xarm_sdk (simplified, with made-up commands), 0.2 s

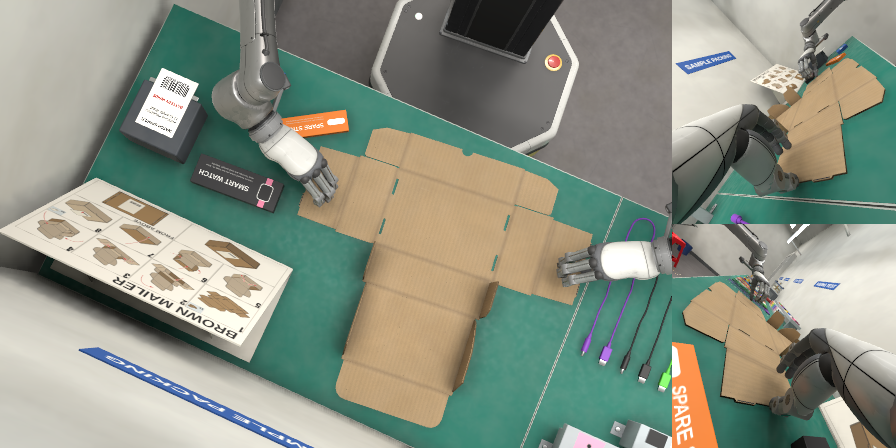R 553 -238 29, 29 36 -89, 31 84 44, 37, tips 14 21 135, 25 74 135, 6 74 135, -11 74 131. L 538 264 30, 31 -34 -89, -36 82 -44, 37, tips 14 -21 135, 25 -74 135, 6 -74 135, -11 -74 131. Base. Camera 788 -110 1414, -13 -5 -99, -34 94 0
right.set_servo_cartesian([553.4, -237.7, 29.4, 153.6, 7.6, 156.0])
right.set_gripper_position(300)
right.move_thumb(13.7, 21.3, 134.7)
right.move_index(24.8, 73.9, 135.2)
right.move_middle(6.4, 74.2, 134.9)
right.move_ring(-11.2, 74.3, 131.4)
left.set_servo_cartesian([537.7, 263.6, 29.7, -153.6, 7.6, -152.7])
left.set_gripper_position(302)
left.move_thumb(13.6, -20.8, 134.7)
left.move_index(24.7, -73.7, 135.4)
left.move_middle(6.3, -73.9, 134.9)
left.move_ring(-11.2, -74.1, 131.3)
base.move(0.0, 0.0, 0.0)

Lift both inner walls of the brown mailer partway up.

right.set_servo_cartesian([552.5, -230.1, 30.9, 152.8, 7.0, 155.9])
right.set_gripper_position(199)
right.move_thumb(15.2, 29.3, 133.7)
right.move_index(24.7, 73.1, 135.5)
right.move_middle(6.4, 73.5, 135.4)
right.move_ring(-11.2, 73.9, 131.4)
left.set_servo_cartesian([537.5, 255.9, 31.2, -153.1, 6.9, -152.6])
left.set_gripper_position(202)
left.move_thumb(15.1, -30.1, 133.7)
left.move_index(24.7, -73.3, 135.5)
left.move_middle(6.3, -73.4, 135.4)
